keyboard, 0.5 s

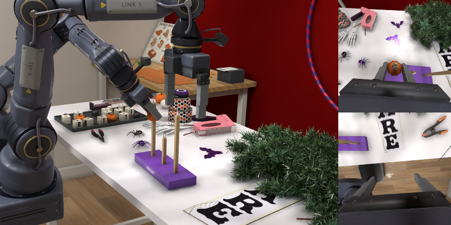R 41 268 997, 0 100 0, 54 0 -84, 110. L -37 401 1389, 56 77 31, 48 1 -88, 39. Base. Camera 571, 1 27 96, 100 -3 0

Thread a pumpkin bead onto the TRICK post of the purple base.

L> a1 f87 x3
